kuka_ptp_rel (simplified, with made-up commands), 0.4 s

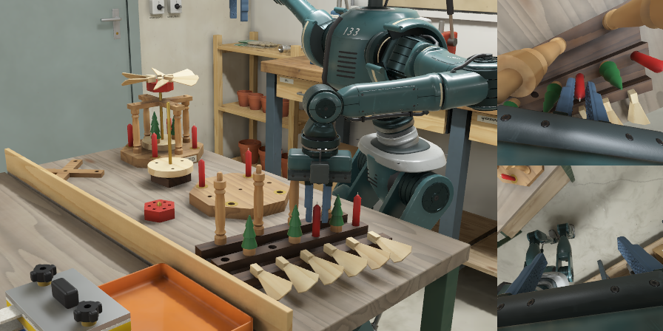R joints 160 66 -119 110 -52 115 -134, 304 -325 360, 0 0 -100, 0 -100 0, 110. L joints 113 87 -119 100 -90 84 -99, 380 493 66, 0 0 -100, -93 37 0, 18. Torso joints 365. Base. Camera 787 1428 500, -27 -91 -32, -96 28 1

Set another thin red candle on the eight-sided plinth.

L: PTP_REL {A1 0.16, A2 0.04, A3 0.18, A4 0.04, A5 0.04, A6 0.34, A7 0.00}
L: GRIP(0.0)
